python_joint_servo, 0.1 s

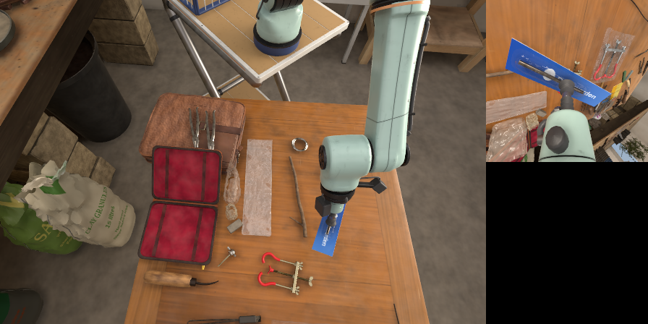R joints 19 46 -9 91 18 16 68, 847 -411 161, 42 -21 -88, 85 -26 47, 0. Camera 811 -650 757, -34 26 -90, 62 78 0
arm.servo_j([0.340, 0.795, -0.148, 1.594, 0.313, 0.278, 1.192])
arm.gripper.move(0.000)

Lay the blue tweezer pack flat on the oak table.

arm.servo_j([0.349, 0.855, -0.098, 1.519, 0.219, 0.397, 1.209])
